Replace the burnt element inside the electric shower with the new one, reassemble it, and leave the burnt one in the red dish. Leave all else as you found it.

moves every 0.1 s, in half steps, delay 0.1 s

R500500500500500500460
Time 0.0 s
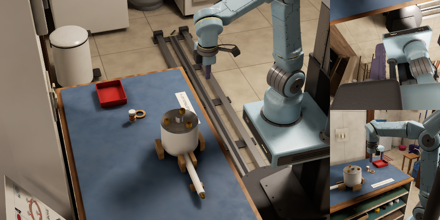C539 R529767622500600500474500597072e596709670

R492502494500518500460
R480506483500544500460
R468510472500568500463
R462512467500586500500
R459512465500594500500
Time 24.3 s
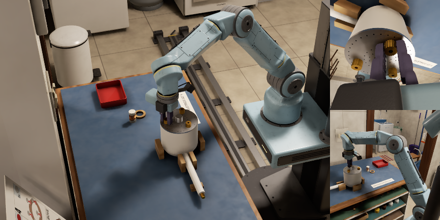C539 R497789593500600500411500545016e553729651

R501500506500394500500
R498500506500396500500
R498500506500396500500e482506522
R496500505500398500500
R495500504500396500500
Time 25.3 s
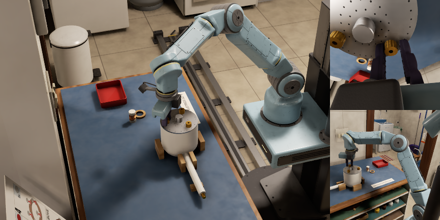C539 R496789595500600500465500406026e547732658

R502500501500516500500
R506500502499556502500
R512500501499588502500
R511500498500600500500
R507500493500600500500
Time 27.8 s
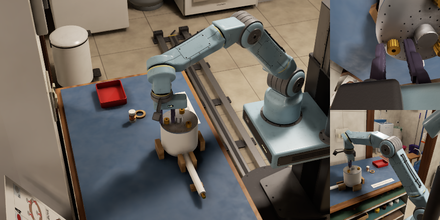C539 R492789594500600500599500486026e561731638

R506500509500608500500
R509500504500604500500
R512500501500600500474
R510500500500566500500
R503500500500526500500
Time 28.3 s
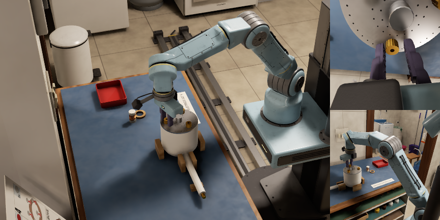C539 R494789595500600500546500411024e565730634

R500500500
hold
hold
hold
hold
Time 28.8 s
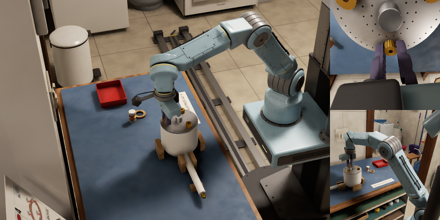C539 R494789595500600500541500409016e566730634

R497500498500454500500
R495500496500410500500
R495500494500394500500
R496500495500394500500
R497500493500392500500
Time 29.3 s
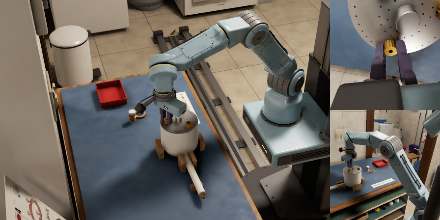C539 R493789594500600500587500451016e562730638

R499500494500394500500
R500500493500392500500
R503500492500392500500
R503500492500394500500
R505500494500392500500
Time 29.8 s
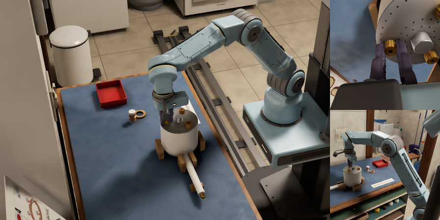C539 R493789592500600500588500548016e559730641

R506500495500392500500
R507500497502392501500
R507500497502392501500
R507500500500394500500
R507500500500394500500e488498523
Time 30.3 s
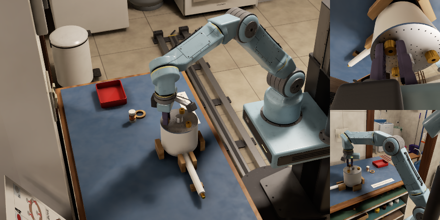C539 R495789591500600500505500600016e556730645

R506500502500392500500
R506500505500392500500
R506500505500394500500
R504500505500392500500
R503500507500392500500
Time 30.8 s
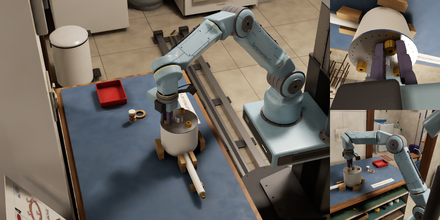C539 R497789592500600500418500557016e553729651

R503500507500396500500
R500500507500398500500
R498500506500398500500
R498500506500396500500
R495500506500396500500
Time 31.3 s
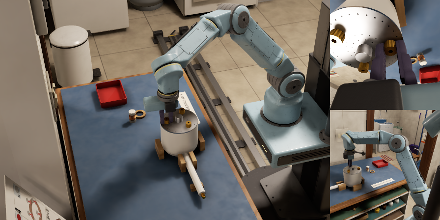C539 R497789594501600500407501463016e550730655

R494500505500398500500
R495500504500414500500
R498496503499452502500
R500494500
hold
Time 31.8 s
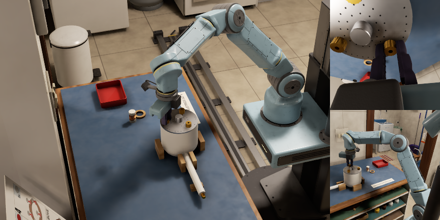C539 R496788595500600500452500412016e549731658

hold
R500498500
hold
R500490500
R500466503500502500500
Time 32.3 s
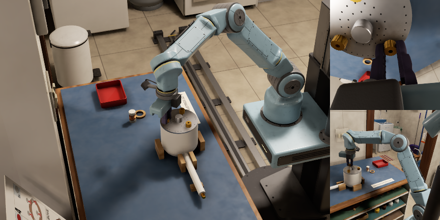C539 R496787595500600500452500412016e549731658

R509452519500518500500e516486512
R525462558500552500500
R538482591500578500500
R544492606500592500500
R542504602501598498500
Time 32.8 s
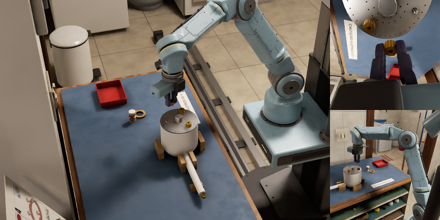C539 R503779612499600500414499449016e563720668

R539518590500602497500
R532532575500604500500
R521548550500598500500
R510560527500594500500
R503570512500590500500e497502480
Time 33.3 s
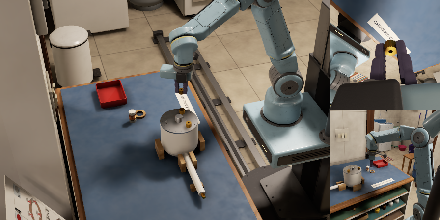C539 R510790629500600500408500539016e576714673

R500574503500588500500e489506470
R501576498500588500500e483510473
R500578500500588500500
R500578500500580500500
R500574500500554500500
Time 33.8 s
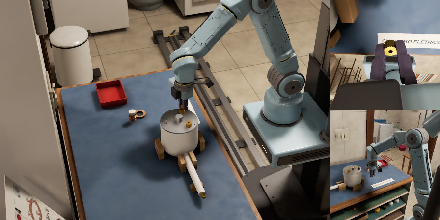C539 R510811630500600500464500593016e571717666

R500564500500528500500
R500546500
R500528500500502500510
R500512500
hold
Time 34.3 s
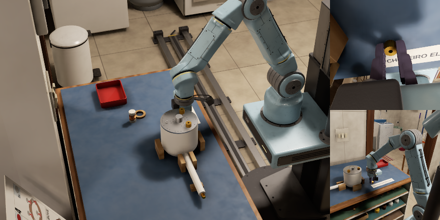C539 R510822630500600500476500597023e565720663

hold
hold
hold
R501480496
R502456494500502500500
R502428494500508500500
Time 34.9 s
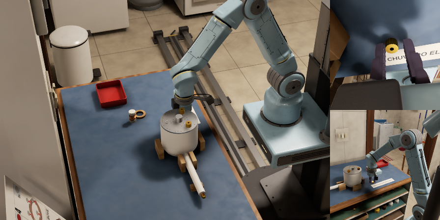C539 R511817629500600500476500597026e568718664

R500408497500514500500
R500392500500518500500
R500384497500524500500
R498394482500550500500
R497414466498578499500
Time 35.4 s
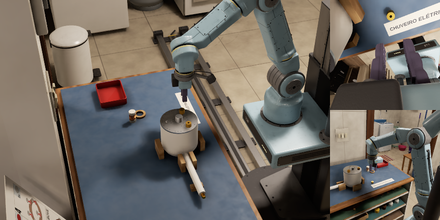C539 R510789627499600500502500600026e579714666

R498446454498592499500
R498476452501594498500
R498494452501590498500
R498498452498590499500
R498500452498592499500
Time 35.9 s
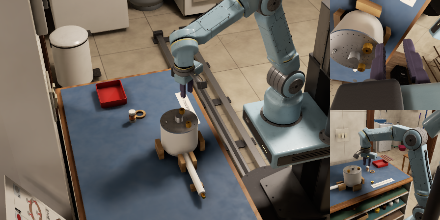C539 R510781615500600500577500564026e577715660

R496502450500594500500
R497502449500594500500
R497500449499594502500
R496502450500594500500
R499502450500596500500
